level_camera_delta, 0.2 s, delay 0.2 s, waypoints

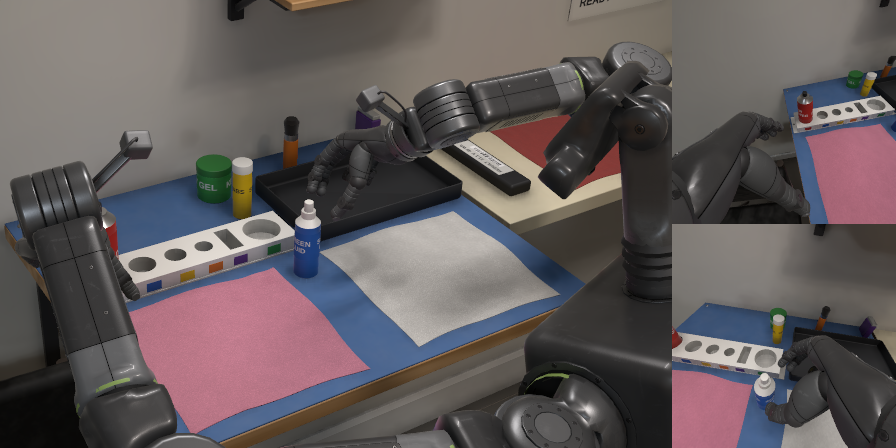R 31 761 1278, -45 87 -20, -40 1 92, 54, tips 15 12 124, 24 79 126, 6 82 125, -10 40 66, -22 39 59. L -225 690 986, 33 89 31, 69 -1 -72, 96, tips 15 12 123, 21 -106 124, 4 -106 125, -13 -107 122, -28 -104 102. Base. Camera 880, 3 53 85, 100 -5 0

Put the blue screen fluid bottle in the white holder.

R477541489500500501491t500504500i500498500m500496500r500500501l500500499 L501499500 B500500500
